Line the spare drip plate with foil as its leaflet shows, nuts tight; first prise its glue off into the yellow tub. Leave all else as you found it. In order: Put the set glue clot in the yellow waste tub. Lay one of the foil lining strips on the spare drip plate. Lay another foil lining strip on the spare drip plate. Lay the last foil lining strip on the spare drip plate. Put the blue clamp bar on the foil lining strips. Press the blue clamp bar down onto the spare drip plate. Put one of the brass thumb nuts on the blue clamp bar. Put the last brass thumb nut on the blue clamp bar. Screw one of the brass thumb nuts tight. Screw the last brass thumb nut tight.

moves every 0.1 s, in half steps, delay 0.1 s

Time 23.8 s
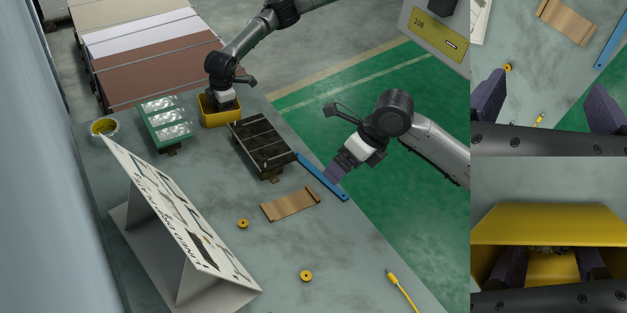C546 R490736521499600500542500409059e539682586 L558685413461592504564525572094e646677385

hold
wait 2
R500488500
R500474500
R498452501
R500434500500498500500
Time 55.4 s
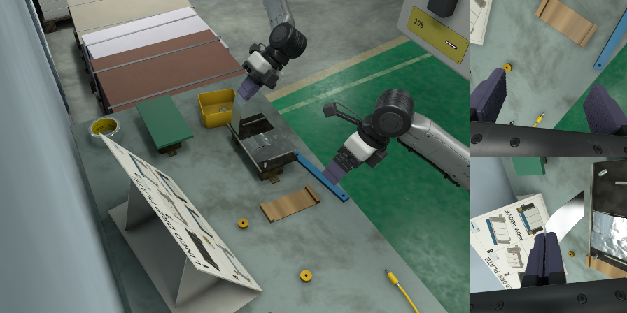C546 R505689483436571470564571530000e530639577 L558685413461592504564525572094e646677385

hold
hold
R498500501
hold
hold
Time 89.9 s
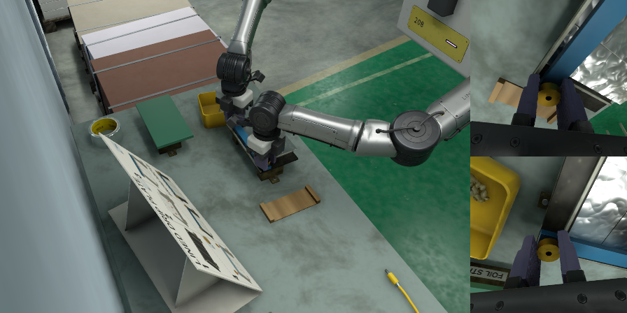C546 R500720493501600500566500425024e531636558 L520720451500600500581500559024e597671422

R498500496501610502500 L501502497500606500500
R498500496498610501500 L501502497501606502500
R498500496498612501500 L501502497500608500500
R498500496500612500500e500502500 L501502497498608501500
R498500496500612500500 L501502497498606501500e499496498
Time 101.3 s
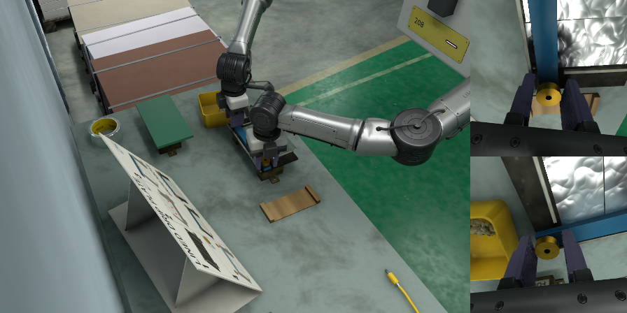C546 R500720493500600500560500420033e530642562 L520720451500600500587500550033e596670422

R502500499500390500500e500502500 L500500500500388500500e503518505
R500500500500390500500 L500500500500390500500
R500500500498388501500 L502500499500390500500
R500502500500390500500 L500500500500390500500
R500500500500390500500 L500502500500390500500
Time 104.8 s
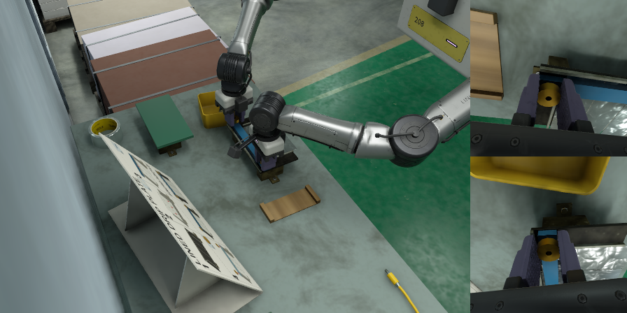C546 R500720494500600500596500527024e530645563 L520721451500600500486500599024e597676424

R500498496500604500500 L500498500501604502500
R500498496500606500500e501488493 L500498500501604502500
R500498496498606501500 L500498500501604502500
R499498494498606501500 L500498500501604502500
R497498495500606500500 L500498500501604502500
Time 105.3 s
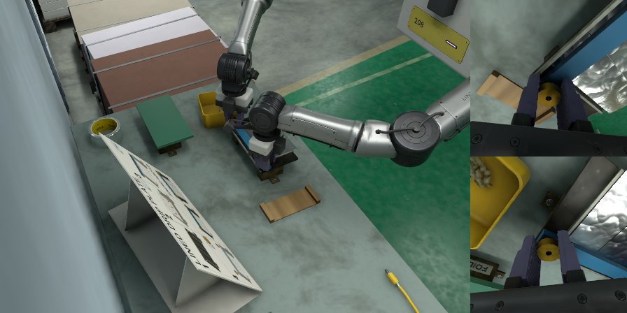C546 R500720494500600500582500443024e530643563 L520721451500600500567500574024e597672422

R497498495500606500500 L500498500500604500500
R497498495498606501500 L500498500500604500500
R498498496499604503500e501486493 L500498500500604500500
R498498496501604502500 L500498500500604500500
R496498497500606500500 L500498500501604502500
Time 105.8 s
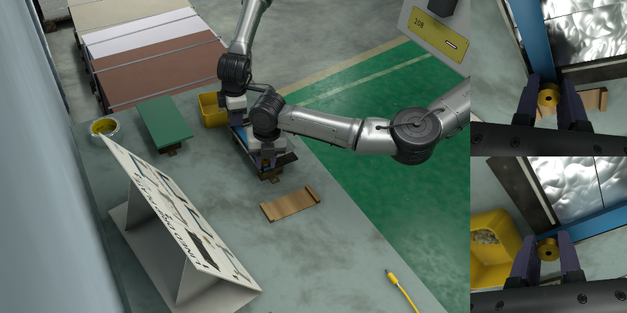C546 R500720493501600500498500400024e530641561 L520721451500600500599500485024e596668421

R496498497500606500500 L500498500501604502500
R496498497501606502500 L500498500501604502500
R496498497501606502500 L500498500501606502500
R497498499500606500500 L500498500501606502500
R497498499500604500500e502484490 L500498500499604503500
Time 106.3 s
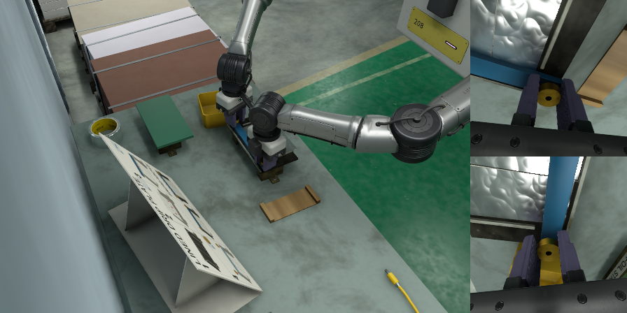C546 R500720493500600500411500455024e531639560 L520721451500600500533500406024e595666421

R497498499500606500500 L500498500499604503500e499494498
R499498498500598500500 L500498500500596500500
R499498498500560500500 L500498500500560500500
R499498498500522500500 L500498500500522500500
hold
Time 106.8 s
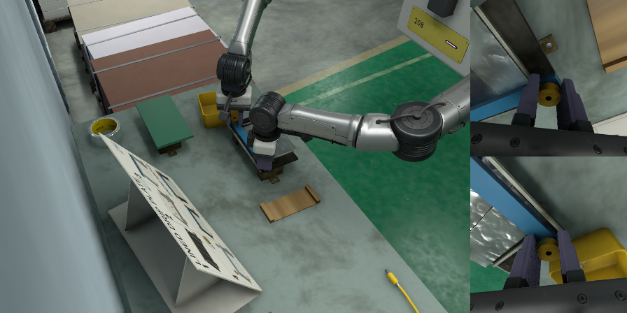C546 R500720493500600500401500510024e531636558 L520721451500600500477500403024e595664420

hold
R499498498500498500510 L500498500500500500510
R499498498500498500509 L500498500500500500509
hold
hold
hold
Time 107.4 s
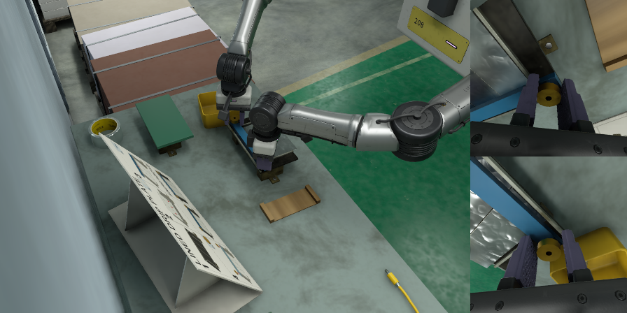C546 R500720493500600500400500510033e531636558 L520720451500600500477500403033e595664420

hold
R501500502500492500500 L500500500500492500500
R501500502500454500500 L499500498500454500500
R500500500500414500500 L500500500500412500500
R500500500500394500500 L500500500500392500500
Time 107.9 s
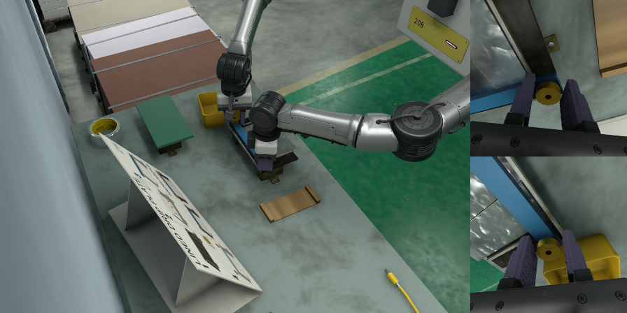C546 R500720493500600500403500477033e531637559 L520720451499600500511500401033e595665420

R500500500500390500500 L500500500500390500500
R500500500500388500500 L500500500502390499500e502516504
R500500500500390500500 L500500500502390499500
R500500500500390500500 L500502500499390498500
R500502500500390500500 L500500500499390498500
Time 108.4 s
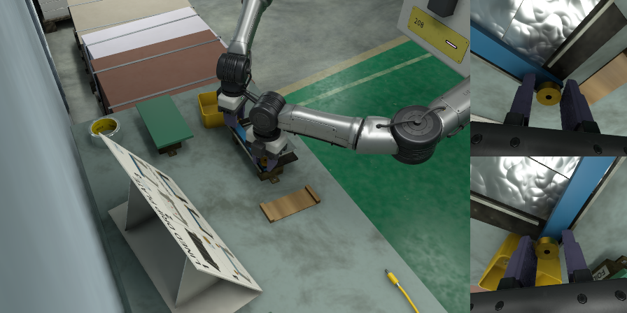C546 R500720493501600500481500402033e531641561 L520721451500600500595500469033e596668421

R498500501498390501500e500504504 L500500500500388500500e501506502
R500500500498390501500 L500500500500390500500e504514503
R500500500500388500500 L500500500500390500500
R500500500500390500500 L502500499500390500500
R500500500500390500500 L500498500500390500500
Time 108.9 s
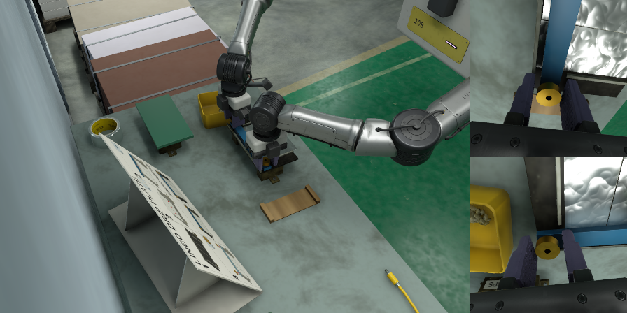C546 R500720493500600500575500434033e530643562 L520720451500600500575500566033e597671422

R502500499500390500500 L500502500500390500500
R500500500500390500500 L500502500500390500500
R500500500500390500500e500500500 L500500500500390500500
R500500500500388500500 L500498500500388500500e503520510
R500500500500390500500 L500500500500390500500
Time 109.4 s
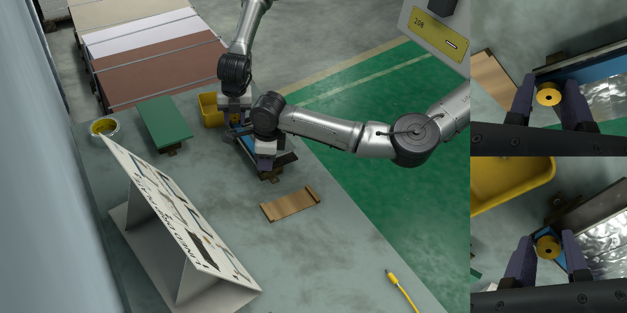C546 R500720493500600500595500532033e530644563 L520720451499600500480500598033e597675424

R501500502500390500500 L500502500502390499500
R500500500500388500500 L500502500502390499500
R499500498500388500500 L500500500499388498500
R498500501500392500500 L500498500499390498500
R498500501500390500500 L501500502500390500500
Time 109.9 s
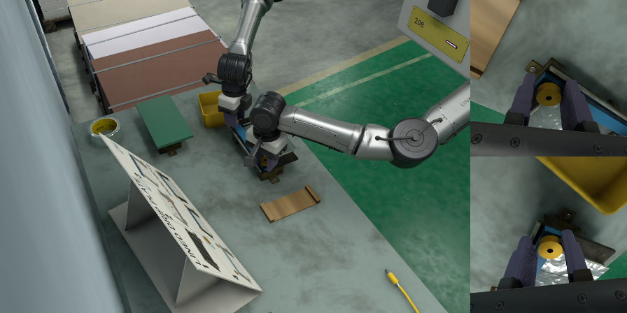C546 R500720493500600500521500598033e530646564 L520720451500600500405500533033e598679426

R500500500500390500500 L500502500500390500500
R502502499500390500500 L500500500500390500500e502522517
R500500500500396500496 L500500500499396498496
R500500500500426500500 L501500502500426500500
R500500500500460500500 L500502500500460500500
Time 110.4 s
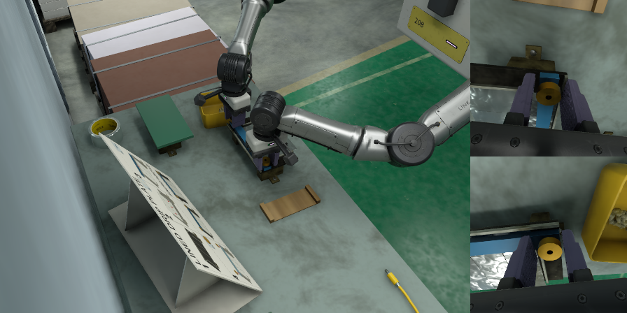C546 R500720493500600500442500582029e530648564 L520721451500600500412500453033e599684429

R500502500500484500500 L499502498500484500500
R500500500
hold
R500500500500500500471 L500500500500500500471
hold
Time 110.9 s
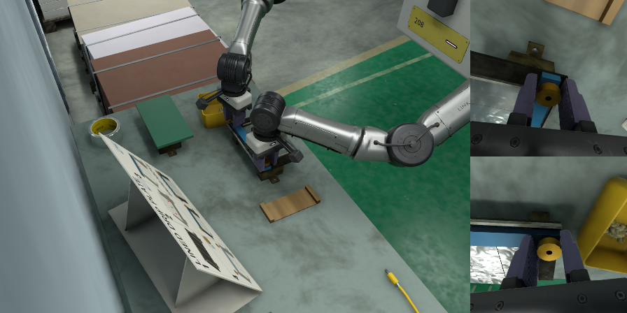C546 R500720493500600500437500577024e530648564 L520721451500600500415500447024e599684430

hold
hold
R501500497500508500500 L500498500500508500500
R501500497500544500500e500492496 L500498500500544500500
R501500497500582500500 L500498500500582500500
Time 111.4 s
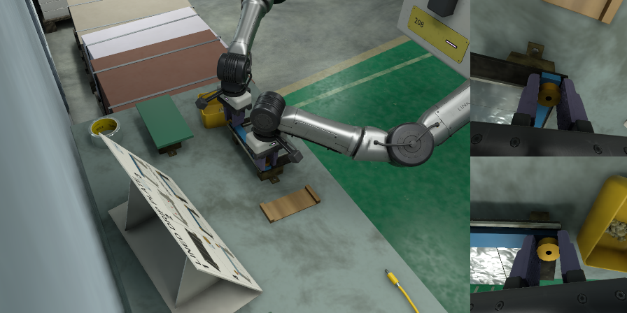C546 R500720493500600500455500589024e530647564 L520721451500600500406500467024e598684429

R501500497500600500500 L500498500500600500500
R501500497500604500500 L500498500500604500500
R501500497500606500500 L500498500500606500500
R501500497500606500500e501492497 L500498500501604502500
R501500497500606500500 L500498500501604502500
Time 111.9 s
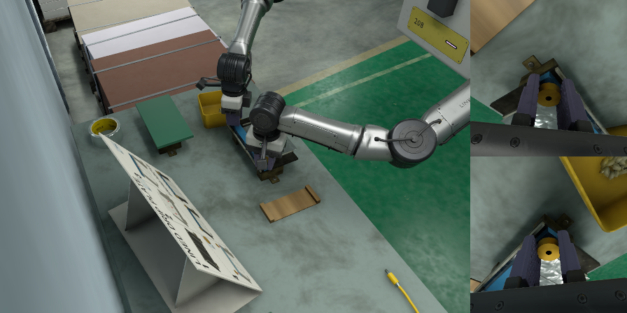C546 R500720493500600500540500592024e530646564 L520721451500600500414500551024e598679426

R501500497500604500500 L500498500501604502500
R500500496500604500500 L500498500501604502500
R500500496500606500500e501492493 L500498500501606502500
R500500496500606500500 L500498500501604502500
R500500496500606500500 L500498500501604502500e500494496
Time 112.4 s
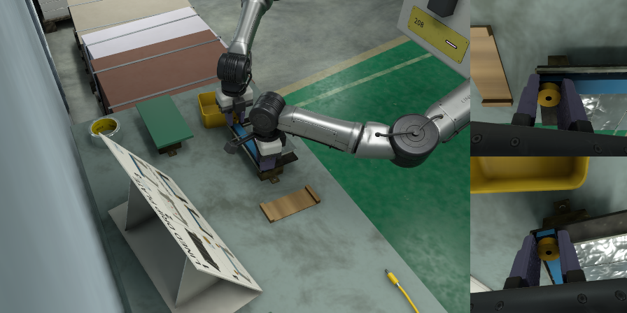C546 R500720494500600500598500518024e530644563 L520721451500600500495500600024e597674423

R500500496500606500500 L500498500501606502500
R500500496500604500500 L500498500501604502500
R499500494498604501500 L500498500501604502500
R497500495498606501500e500488491 L500498500501604502500
R497500495498606501500 L500498500500604500500
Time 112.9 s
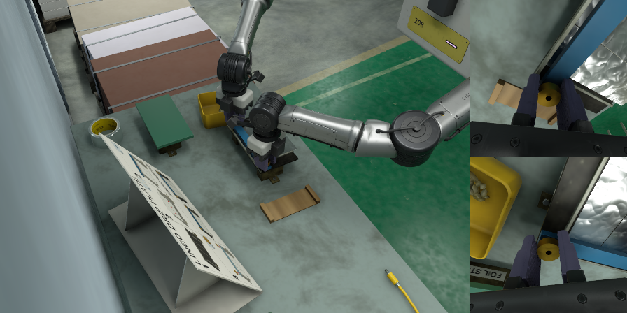C546 R500720493501600500562500422024e530643562 L520721451500600500586500551024e597671422

R497500495500606500500 L500498500500604500500
R498500496500604500500 L500498500500604500500
R498500496501604502500 L500498500501606502500
R496500497501606502500 L500498500501604502500
R496500497501606502500 L500498500499604503500
